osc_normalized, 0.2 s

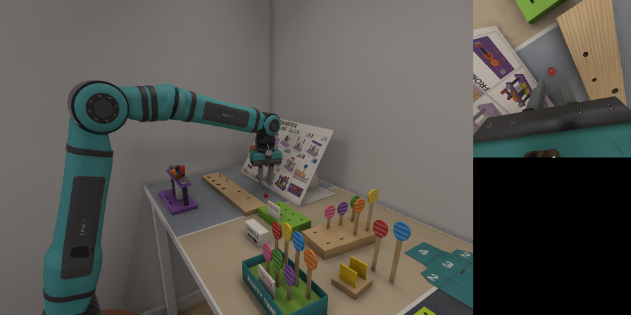R 745 -158 869, 0 0 -100, -82 57 0, 27. Base. Camera -48 -721 1281, 71 63 -31, 66 -75 -4

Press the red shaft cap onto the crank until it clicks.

[0.002, -0.003, -0.059, 0.000, 0.000, 0.000, 0.51, 0.000, 0.000, 0.000]
